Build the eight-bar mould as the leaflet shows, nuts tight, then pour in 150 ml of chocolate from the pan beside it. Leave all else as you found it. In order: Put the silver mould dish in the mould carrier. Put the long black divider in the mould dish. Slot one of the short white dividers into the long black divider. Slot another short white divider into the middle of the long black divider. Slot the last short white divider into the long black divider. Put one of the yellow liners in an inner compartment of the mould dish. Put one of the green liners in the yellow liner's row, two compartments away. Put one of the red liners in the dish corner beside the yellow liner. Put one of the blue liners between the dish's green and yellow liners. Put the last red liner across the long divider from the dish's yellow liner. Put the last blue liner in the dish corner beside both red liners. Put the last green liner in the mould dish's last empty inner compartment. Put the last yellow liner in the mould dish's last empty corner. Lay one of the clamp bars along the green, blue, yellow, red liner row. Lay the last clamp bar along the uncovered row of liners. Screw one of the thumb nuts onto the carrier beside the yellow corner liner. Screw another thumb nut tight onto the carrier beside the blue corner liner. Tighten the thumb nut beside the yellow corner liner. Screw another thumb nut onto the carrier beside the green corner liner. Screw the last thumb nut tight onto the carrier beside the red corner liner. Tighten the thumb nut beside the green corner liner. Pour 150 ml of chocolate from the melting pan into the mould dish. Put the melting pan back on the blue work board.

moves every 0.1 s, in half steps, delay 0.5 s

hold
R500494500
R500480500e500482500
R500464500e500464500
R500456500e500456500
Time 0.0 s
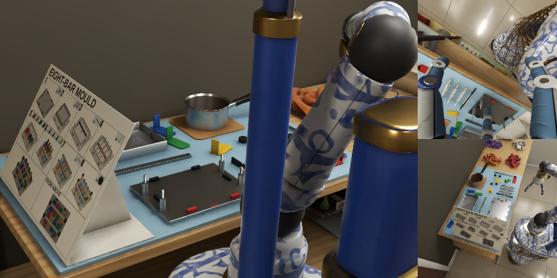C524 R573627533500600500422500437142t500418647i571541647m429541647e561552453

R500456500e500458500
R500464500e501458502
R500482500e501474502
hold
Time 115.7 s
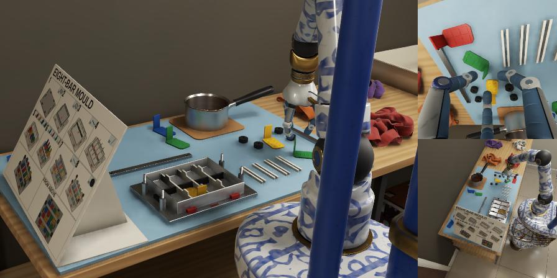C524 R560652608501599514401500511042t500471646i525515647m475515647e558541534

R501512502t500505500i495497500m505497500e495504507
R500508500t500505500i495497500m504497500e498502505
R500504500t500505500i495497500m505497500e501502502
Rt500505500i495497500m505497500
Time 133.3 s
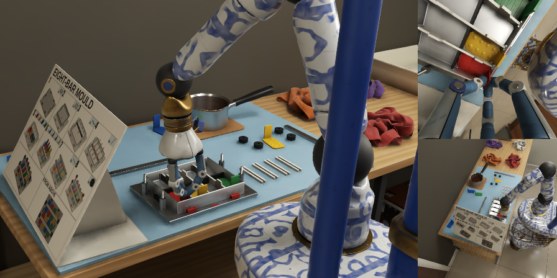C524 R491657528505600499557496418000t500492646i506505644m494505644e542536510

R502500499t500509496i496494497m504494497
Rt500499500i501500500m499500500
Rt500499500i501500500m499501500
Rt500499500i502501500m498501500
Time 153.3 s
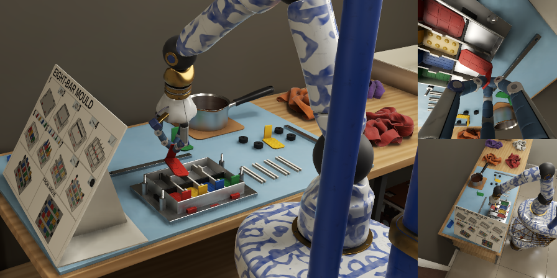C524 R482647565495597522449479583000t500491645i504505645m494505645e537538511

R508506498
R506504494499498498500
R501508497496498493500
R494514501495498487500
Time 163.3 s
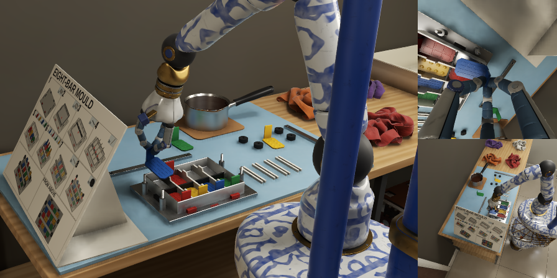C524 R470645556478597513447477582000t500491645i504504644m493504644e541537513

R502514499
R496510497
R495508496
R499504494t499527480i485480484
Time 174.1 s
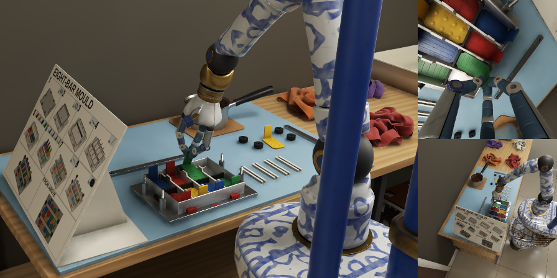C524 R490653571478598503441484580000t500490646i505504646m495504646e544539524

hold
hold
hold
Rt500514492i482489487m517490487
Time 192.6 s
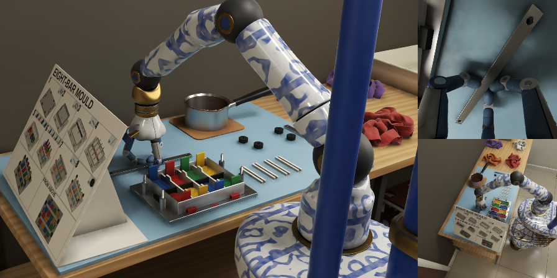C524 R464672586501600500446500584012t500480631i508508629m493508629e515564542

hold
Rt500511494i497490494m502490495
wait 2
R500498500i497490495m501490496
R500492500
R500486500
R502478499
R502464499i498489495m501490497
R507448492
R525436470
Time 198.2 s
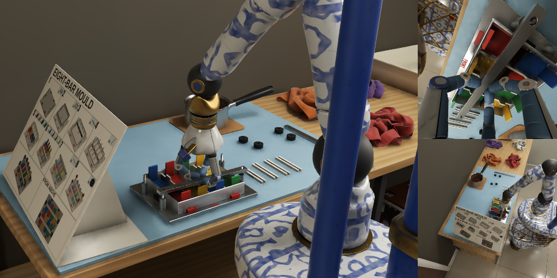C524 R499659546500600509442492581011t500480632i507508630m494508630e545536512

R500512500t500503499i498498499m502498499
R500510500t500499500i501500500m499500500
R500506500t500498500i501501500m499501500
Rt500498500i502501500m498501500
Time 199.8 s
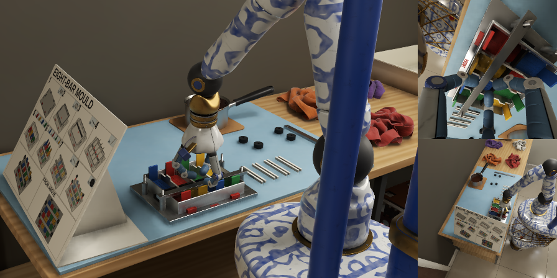C524 R498657545500600509442492581024t500477632i515511632m485511631e547535510

R509482509500502500500t500492500i508504500m492504500
R521468521500508500500t500489501i511506501m489506501
R538464543498520501500
R556466563497532502500t500495501i505503501m495503501
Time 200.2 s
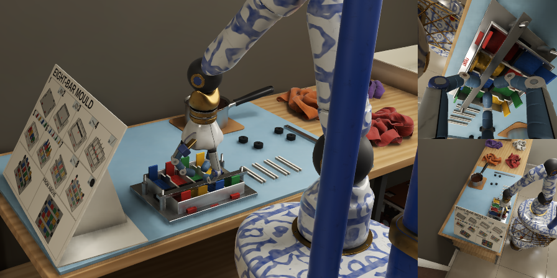C524 R498656545500600509442492581026t500479632i517511632m482511632e547535510

R569472578497540504500
R572478584499544503500
R574484587498544501500
R575488589498544501500
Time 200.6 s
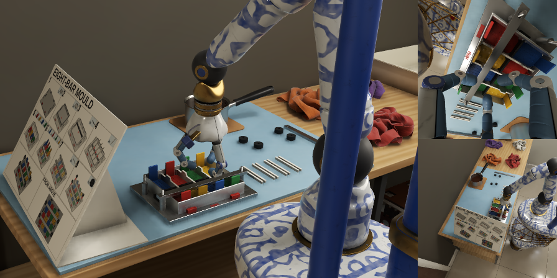C524 R503650550500600509449492585046t500469633i527516633m473515633e552534508

R575490589498544501500
R574492587498544501500
R575494589500544500500
R577496588500544500500
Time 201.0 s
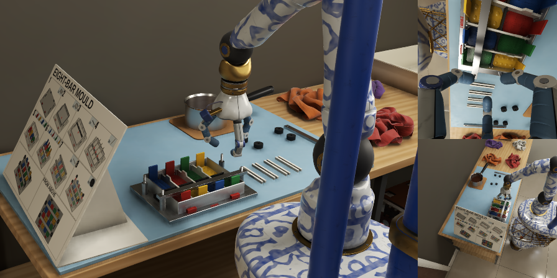C524 R518645568500600506478494597050t500467634i528517634m472516633e556534510

R575498589500544500500
R575500589500544500500
R574502587498542501500e484530569
R575502589498542501500
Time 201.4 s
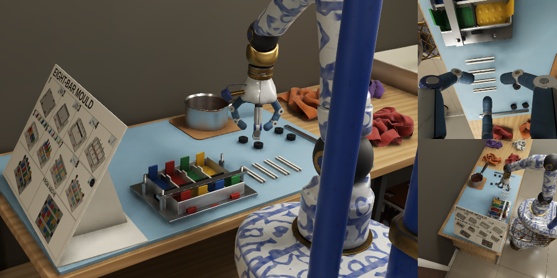C524 R535643587500600504511496599050t500467634i528517634m472516633e554535519

R572506588500542500500
R573508585500544500500
R570514584500542500500
R568520581501540497500
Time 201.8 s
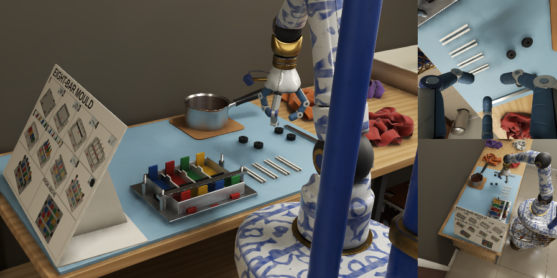C524 R552643606500600502543498590050t500467634i528517634m472516633e552541533

R557530569502534499500
R540536551502524499500
R524534530502512499500
R507530512
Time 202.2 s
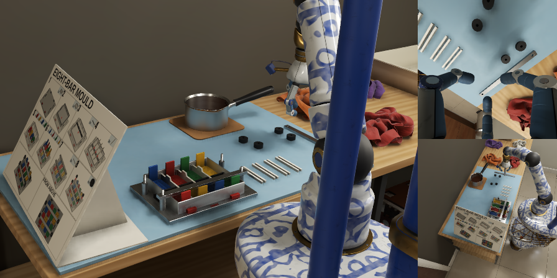C524 R568645625500600500570500572050t500467634i528517634m472516633e553552551

R501518502
hold
hold
hold
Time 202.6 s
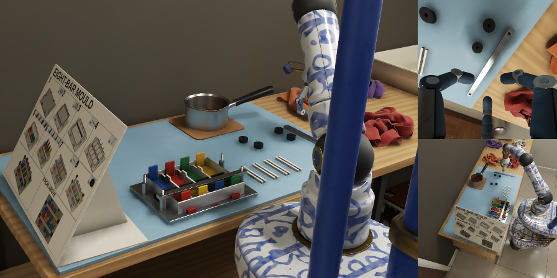C524 R577652637501600499582500557050t500467634i528517634m472516633e556562563

hold
R501518497t500505499i496497499m504497499
R502536495
R503546494m504498499
R505550493i495497500m505498500
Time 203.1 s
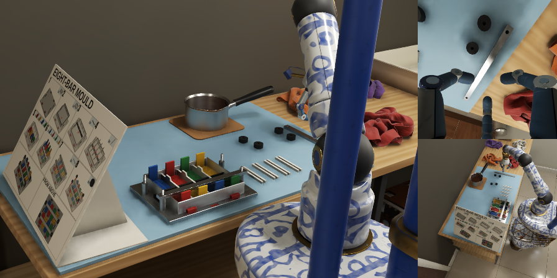C524 R577654637501600500582499557050t500467634i528517634m472516633e556563563

R503550494i495498500m505498500
R503544496t500504500i495498500m504497500
R502532499t500506500i495497500m504497500
R500522500t500505500i495497500m504497500
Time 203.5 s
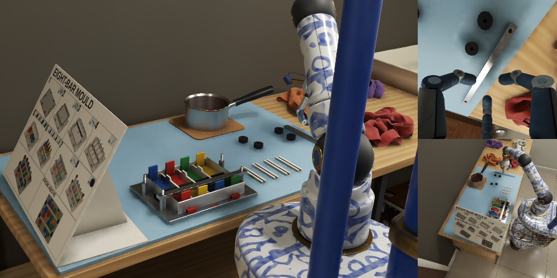C524 R578661636501600500582499557041t500471633i525514633m475514633e556565565

R499514498t500504500i495497500m505498500
R500508500t500503500i495497500m505498500
Rt500503500i495497500m505497500
Rt500501500m504497500
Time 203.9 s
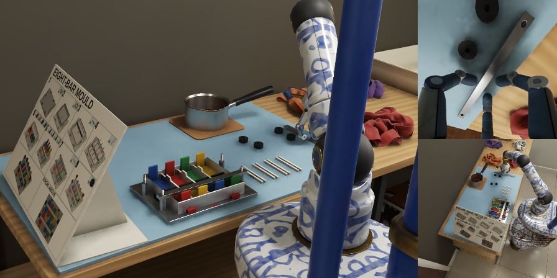C524 R579670635501600500582499557031t500475633i520512633m480511633e556568567

Rt500498500i495497500m500499500
hold
Rt500499500i495497500
Ri496497500
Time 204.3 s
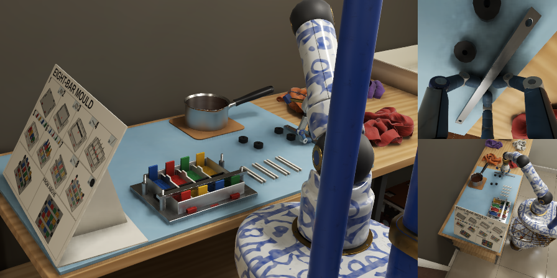C524 R578672635501600500582499557021t500479633i514509633m485509633e556569568

Ri496497500
Ri496496500
Ri496496500
Rt500503499i498498498m503499498
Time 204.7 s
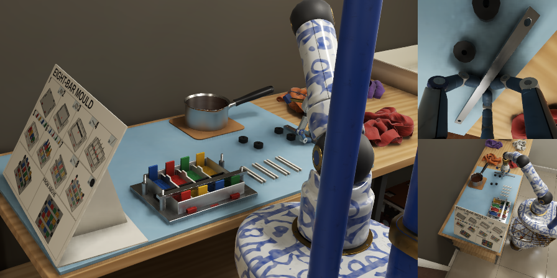C524 R579672635501600500582499557018t500477632i510507633m486508633e556569568

Rt500508497i494495494m508496495
Rt500512494i490492490m512493491
Rt500512494i489491489m511493492
Rt500512494i490489490m508493494
Rm507493495
hold
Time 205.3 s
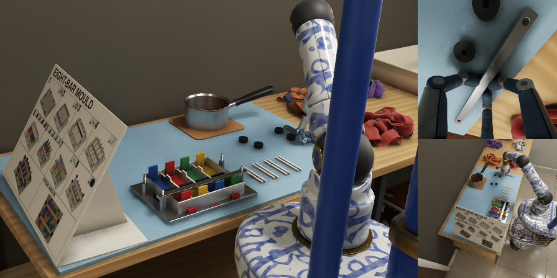C524 R578672635501600501582499557016t500477633i507506633m486508632e556569568

hold
R500498500
R500492500
R502486499i490490490m508493493
R499478498
R495462496
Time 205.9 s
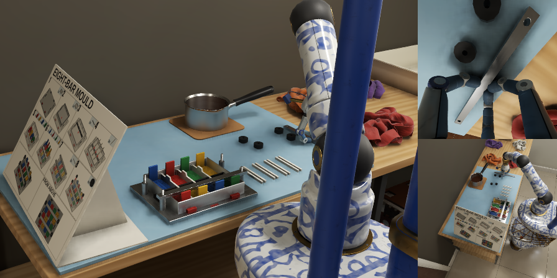C524 R578672635501600500582499557011t500479632i505506632m492507630e556569568

R491448491500494500500
R480452481498472501500
R468462472498448501500
R456468463498426501500
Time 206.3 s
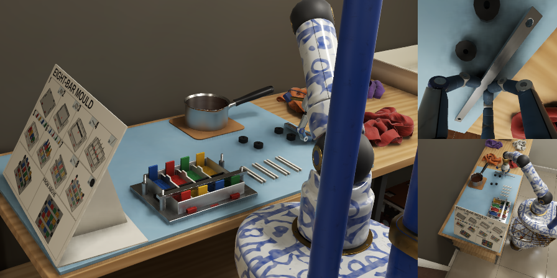C524 R578670635501600500582499557010t500479632i504507632m492507630e556567567

R448470456499412498500
R443474452499406498500
R442476450497406499500
R442480450496406500500
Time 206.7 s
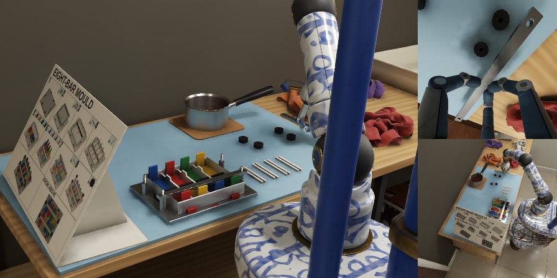C524 R574660631500600500568500573010t500479632i504507632m492507630e555560561

R439482449498406501500
R439484449498406501500
R441484448497406499500
R442486450497408499500
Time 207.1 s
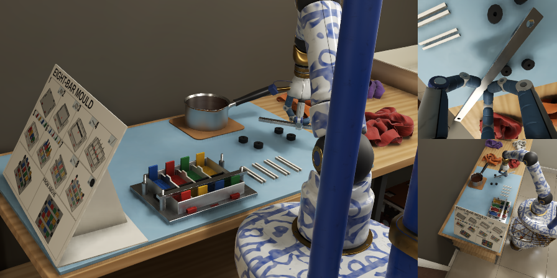C524 R562655621501600501506499600010t500479632i504507632m492507631e555551550

R442486450497408499500
R442486450498406501500
R439488449498406501500
R439490449497406499500
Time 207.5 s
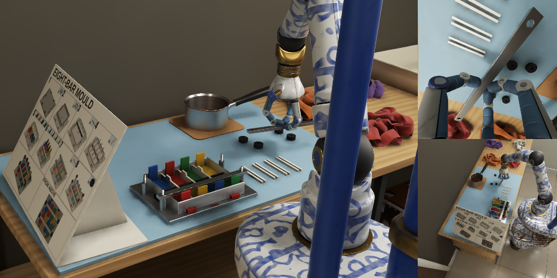C524 R549651610501600501438500579010t500479632i504507632m492507631e556544541

R441492448497408499500
R441492448498408501500
R441492448498408501500
R439492449500406500500
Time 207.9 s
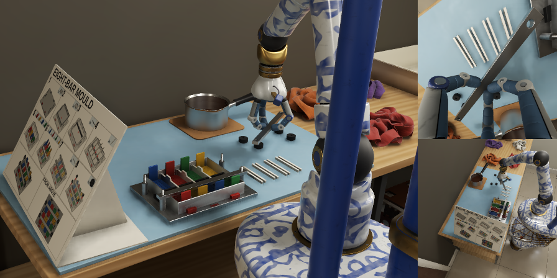C524 R536649598500600500402500519010t500479632i504507632m492507631e556540533

R439494449500406500500
R439496449498406501500
R442498450498406501500
R441500448500406500500
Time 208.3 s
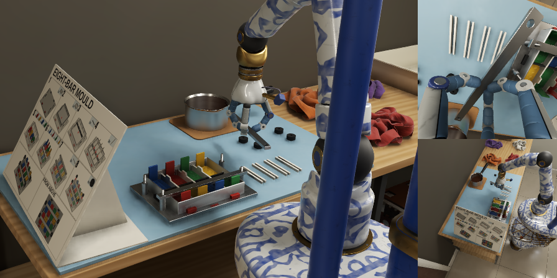C524 R523647587500600500413500450010t500479632i504507632m492507631e555538528

R441502448500408500500
R440506451498408501500
R443510452498410501500
R452518458500428500500
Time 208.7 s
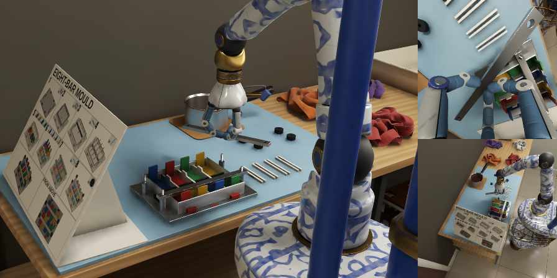C524 R509647576500600500469500405010t500479632i504507632m492507631e554537525

R464524468501452502500
R480528481499476503500
R492528493
R499518498
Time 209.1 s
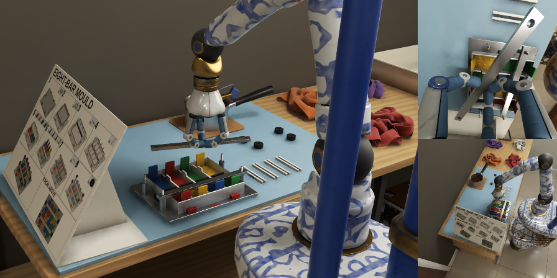C524 R496648565500600499537499407010t500479632i504507632m492507631e551538526

R500504500500500500500
hold
hold
Ri492489491m509493492
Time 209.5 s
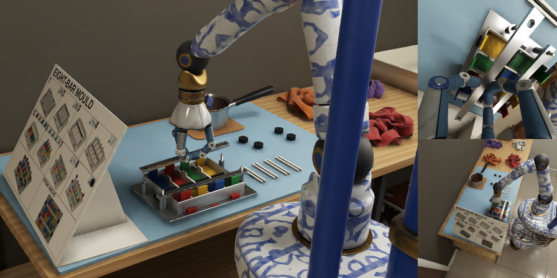C524 R491654560500600499558500418010t500479632i504507632m492507631e547540530

hold
hold
R500496500491498500500
R498494501484496500500
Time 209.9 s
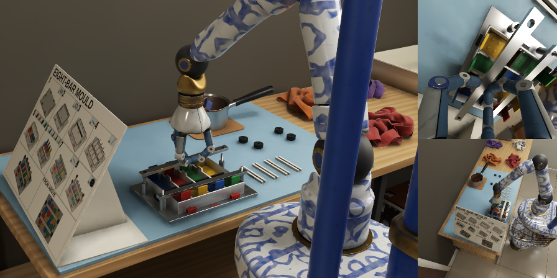C524 R491655560500600499558500418010t500479632i504507632m492507631e547541531

R497500504488498500500
R501506502
R503508501
R504506503
R502502499
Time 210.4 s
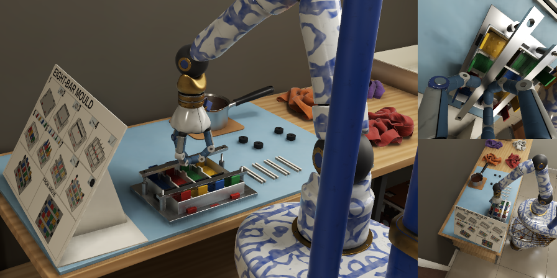C524 R491655560500600495559496419010t500479633i504507632m492507631e547542533

R502500495
R500500496
R497500495
R495500496
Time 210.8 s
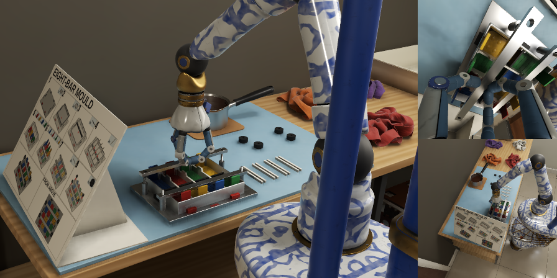C524 R491656560500600492559493420010t500479633i504507632m492507631e547543535

R496502500
R497502502
R496502505
R498502505
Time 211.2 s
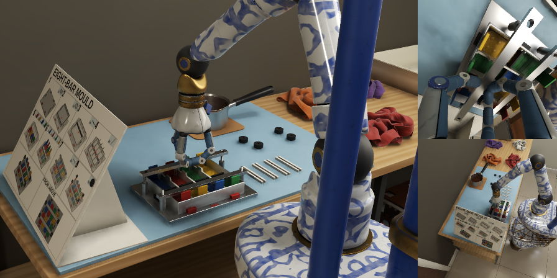C524 R491656560500600492559493419010t500479633i504506632m492507630e547542535

R502500503
R504498503
R504498500
R503500498
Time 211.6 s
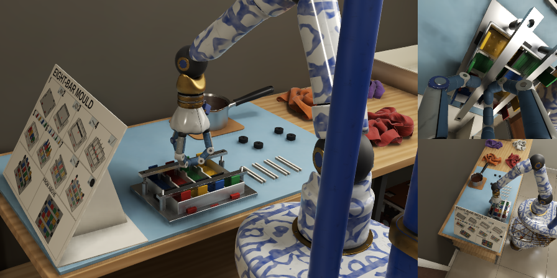C524 R491657560500600492559493419010t500479632i504507632m492507630e547543535

R503500496
R499502498499500498500
R497502499
R497506499
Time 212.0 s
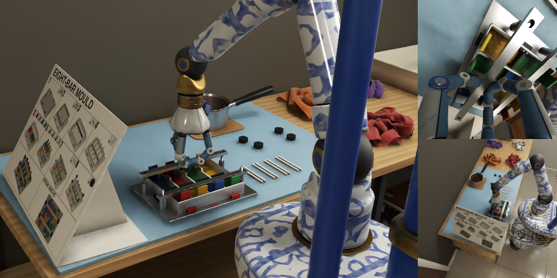C524 R491657561500600492559493420010t500479633i504507632m492507631e547543535

R497508499502500499500
hold
R500504500
hold
